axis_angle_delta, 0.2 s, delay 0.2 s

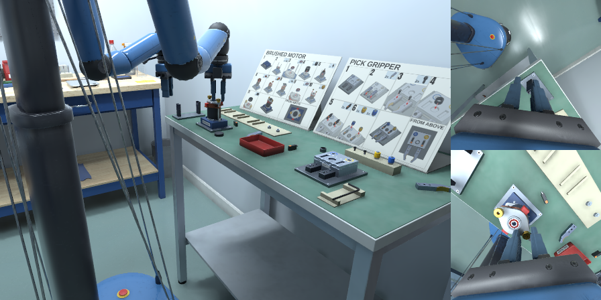R 482 34 121, 0 0 -100, 70 -71 0, 23. L 421 279 106, 0 0 -100, 85 53 0, 23. Base. Camera -318 -892 380, 63 69 -36, 74 -67 1

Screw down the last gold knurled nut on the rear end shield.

right position: 0.0 0.0 0.1; rotation: 0.00 0.00 1.00 37.5
base: 0.0 0.0 0.0
